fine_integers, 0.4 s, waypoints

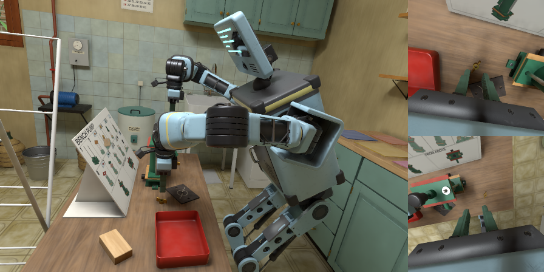R 469 -130 261, 1 0 -100, 0 -100 0, 29. L 494 147 71, 0 -1 -100, -1 -100 1, 28. Base. Camera 512 928 537, -18 -93 -32, -98 15 11
46887,-13026,26076,-31368,0,-215,2853,49420,14714,7053,31332,-145,-40,2800,0,0,0

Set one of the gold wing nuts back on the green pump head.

44286,-16735,16160,-31391,-11,-83,2811,49416,14739,5603,31319,-144,6,2800,3,8,0
